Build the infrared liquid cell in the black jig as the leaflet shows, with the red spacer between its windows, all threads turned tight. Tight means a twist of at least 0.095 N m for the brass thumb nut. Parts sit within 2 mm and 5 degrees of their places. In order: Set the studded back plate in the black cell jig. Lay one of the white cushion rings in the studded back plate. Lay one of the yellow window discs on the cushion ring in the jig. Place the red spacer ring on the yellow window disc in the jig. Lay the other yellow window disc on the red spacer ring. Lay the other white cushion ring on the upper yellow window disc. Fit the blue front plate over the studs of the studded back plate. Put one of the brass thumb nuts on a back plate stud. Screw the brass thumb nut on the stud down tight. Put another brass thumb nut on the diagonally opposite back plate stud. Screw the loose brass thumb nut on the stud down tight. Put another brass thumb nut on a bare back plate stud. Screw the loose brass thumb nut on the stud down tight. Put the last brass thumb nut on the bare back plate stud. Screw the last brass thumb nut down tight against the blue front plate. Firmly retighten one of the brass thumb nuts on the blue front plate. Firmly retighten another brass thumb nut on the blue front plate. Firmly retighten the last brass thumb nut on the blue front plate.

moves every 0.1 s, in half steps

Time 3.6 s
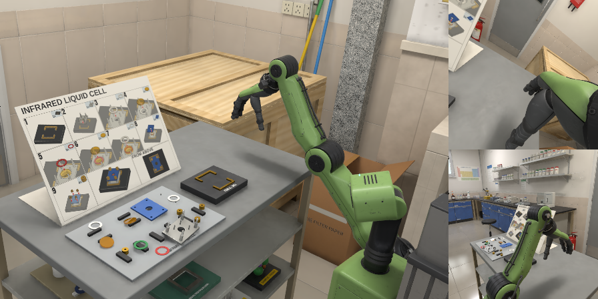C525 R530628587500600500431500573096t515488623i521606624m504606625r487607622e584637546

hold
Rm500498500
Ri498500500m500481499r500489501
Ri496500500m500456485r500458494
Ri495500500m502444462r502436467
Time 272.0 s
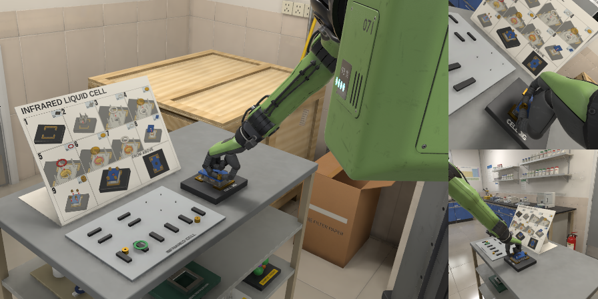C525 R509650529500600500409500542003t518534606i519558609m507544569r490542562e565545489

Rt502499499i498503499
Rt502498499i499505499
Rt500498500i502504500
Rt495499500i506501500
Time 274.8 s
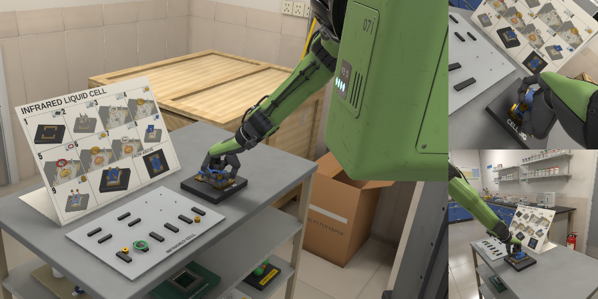C525 R509650529500600500409500542001t508535606i528558607m507544569r490542562e565545489

Rt505508498i495492498
Rt505505499
Rt505504499
Rt506504498i497496497
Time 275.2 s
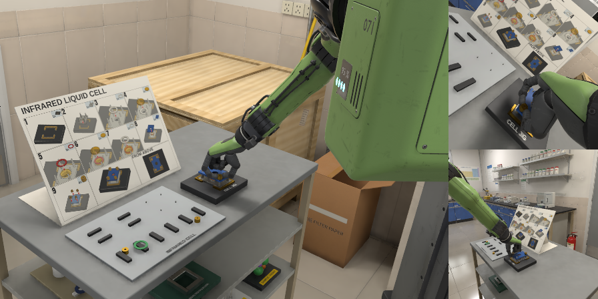C525 R509650529500600500409500542000t510536607i526556608m507544569r490542562e565545489

Rt506504498i496496497
Rt507504497i496496497
Rt507504497i496496497
Rt506505497i496495497
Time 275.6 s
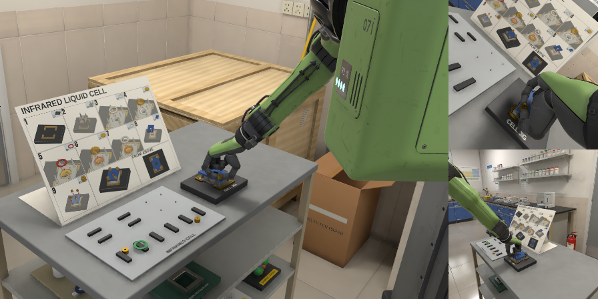C525 R509650529500600500409500542002t515535606i522558608m507544569r490542562e565545489

Rt506505497
hold
Rt502499500i498500500
Rt502498500i499504500
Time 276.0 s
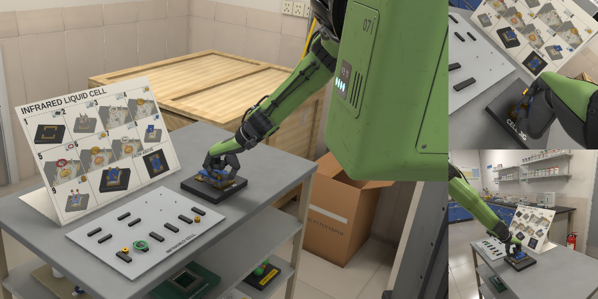C525 R509650529500600500409500542003t518533606i518559608m507544569r490542562e565545489

Rt501498500i499505500
Rt498498499i502504499
Rt493500500i506501500
Rt490501500i510497500
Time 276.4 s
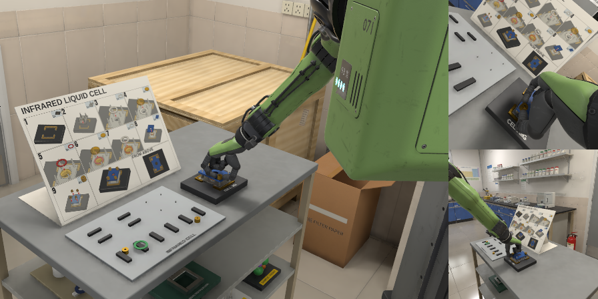C525 R509650529500600500409500542007t515532606i522563608m507544569r490542562e565545489

Rt490502500i509496500
Rt494503500i504495500
Rt500506499i499494498
Rt505508499i496492498
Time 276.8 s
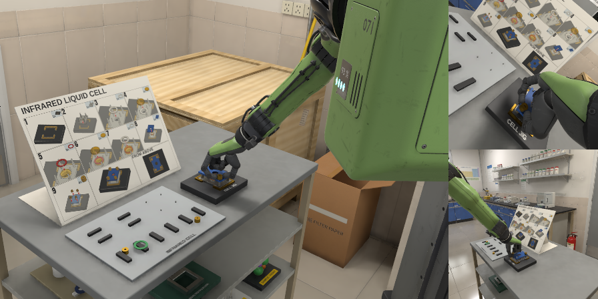C525 R509650529500600500409500542000t508536606i527557607m507544569r490542562e565545489

Rt507506499i496493498
Rt505504499
Rt505504498i496496497
Rt506504497i496496497
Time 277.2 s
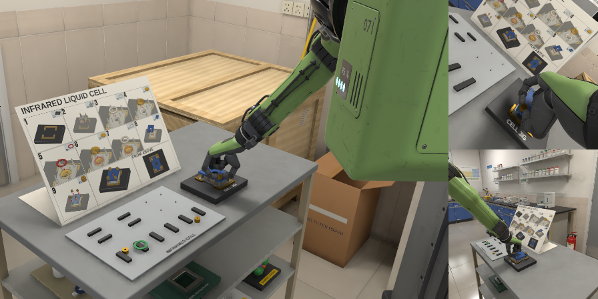C525 R509650529500600500409500542000t510536607i526556608m507544569r490542562e565545489

Ri495496497
Rt507504497
Rt507505497i496495497
Ri497495497
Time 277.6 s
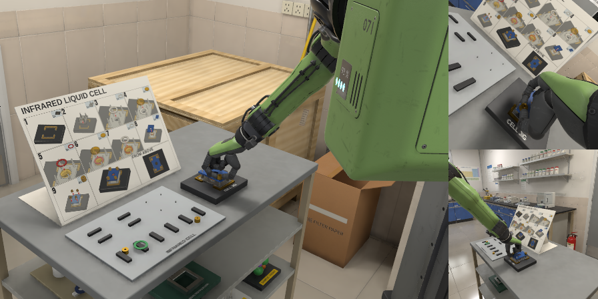C525 R509650529500600500409500542002t516534606i521558608m507544569r490542562e565545489

Rt505506497
Rt502500500i498500500
Rt502499500i499502500
Rt502498499i499505499
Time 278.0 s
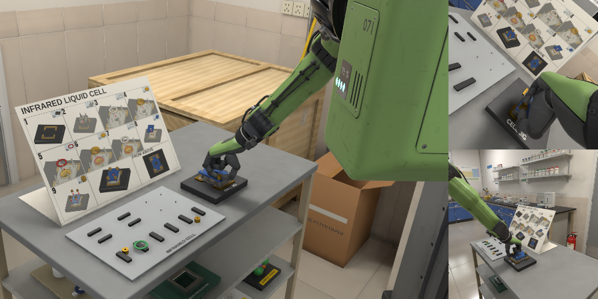C525 R509650529500600500409500542004t518533607i518560608m507544569r490542562e565545489

Rt500498499i501504499
Rt496499500i505502500
Rt491501500i509498500
Rt489502500i510496500
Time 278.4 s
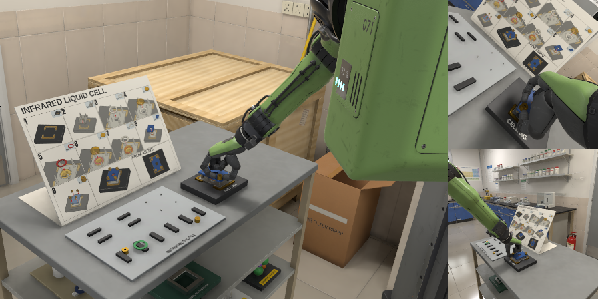C525 R509650529500600500409500542006t513532606i525562608m507544569r490542562e565545489

Rt492503500i506495500
Rt498504500i501495500
Rt503507499i496493498
Rt505508498i495492497
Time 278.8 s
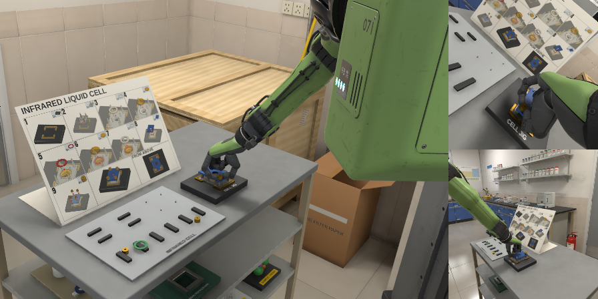C525 R509650529500600500409500542000t509537606i527556607m507544569r490542562e565545489

Rt505505499i496495498
Rt505504499
Rt506503498i496496497
Rt506503497
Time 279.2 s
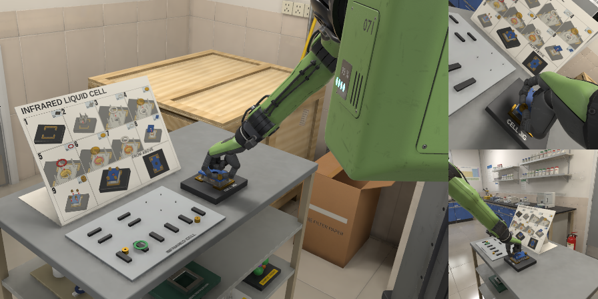C525 R509650529500600500409500542000t511536607i525557608m507544569r490542562e565545489

Rt507504497i496496497
Rt507505497i496495497
Ri496495497
Rt506505497
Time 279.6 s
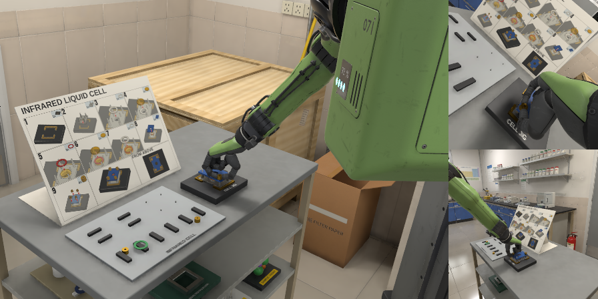C525 R509650529500600500409500542002t516534607i520558608m507544569r490542562e565545489

hold
Rt503499500i499501500
Rt502498500i499504500
Rt500498500i499505500
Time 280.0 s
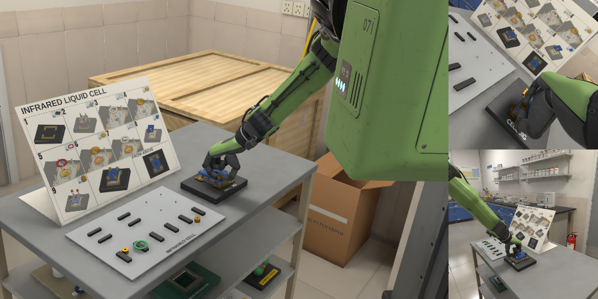C525 R509650529500600500409500542005t519532606i518561608m507544569r490542562e565545489

Rt497499499i503503499
Rt492500500i507500500
Rt489501500i510497500
Rt490502500i508496500
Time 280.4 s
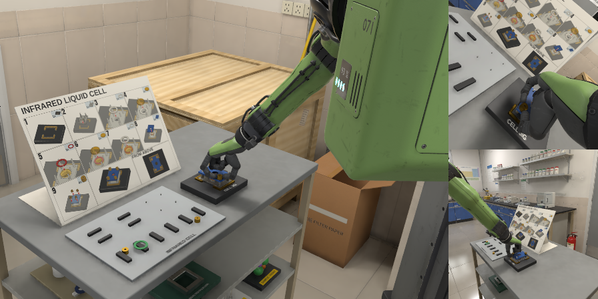C525 R509650529500600500409500542005t510532606i527561608m507544569r490542562e565545489

Rt496504499i503495499
Rt502506499i498493498
Rt505508499i495492498
Rt506505499
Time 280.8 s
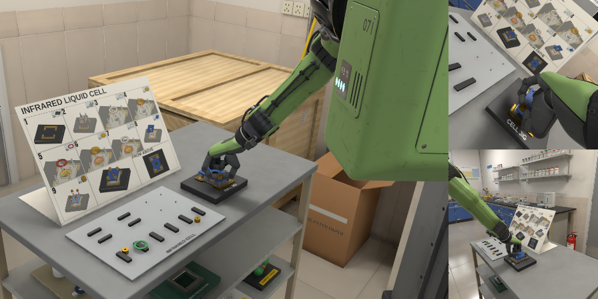C525 R509650529500600500409500542000t509537606i527556608m507544569r490542562e565545489

hold
Rt506504498i497496497
Rt506504498i496496497
Rt506504498i495496497
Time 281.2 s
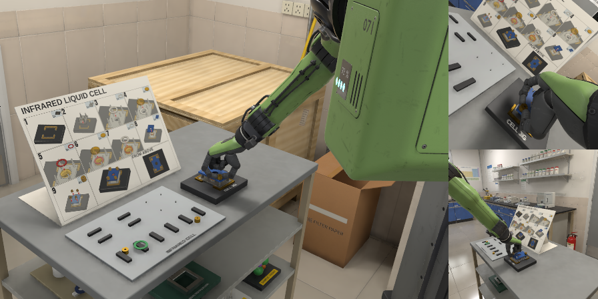C525 R509650529500600500409500542000t512535607i525557608m507544569r490542562e565545489

Rt506504497
Rt506505497i496495497
Rt506505497i497495497
hold
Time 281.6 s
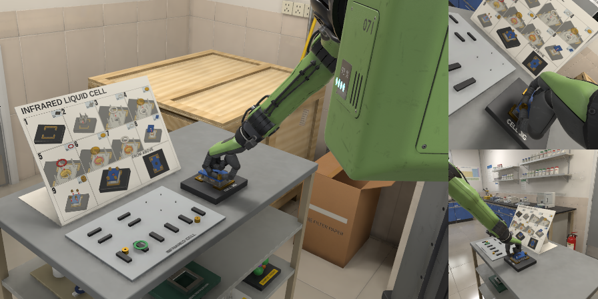C525 R509650529500600500409500542002t517534606i519558608m507544569r490542562e565545489

Rt503499500i499500500
Ri499503500
Rt502498500i499505500
Rt499498499i501504499
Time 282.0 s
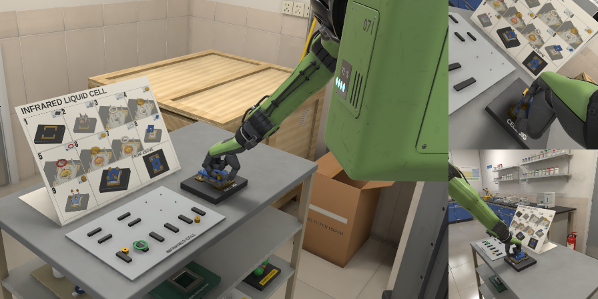C525 R509650529500600500409500542006t519532606i518562608m507544569r490542562e565545489

Rt494499499i505501499
Rt490501500i509498500
Rt489502500i509496500
Rt494503500i506495500
